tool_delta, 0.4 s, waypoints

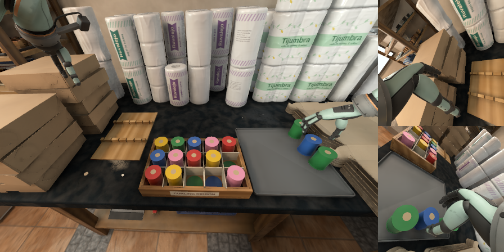R 410 350 340, 0 100 0, -84 0 54, 59, tips 13 3 105, 18 75 105, 4 75 105. L -344 145 401, -1 100 0, 72 0 -70, 81, tips 12 10 103, 18 -89 104, 3 -90 105. Base. Head 14 29. Camera 448, -3 65 76, 100 5 0

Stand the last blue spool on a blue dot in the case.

R500500516500500500497t500503500i500498500m500497500 L500500500t500500500i500500500m500500500 B500500500
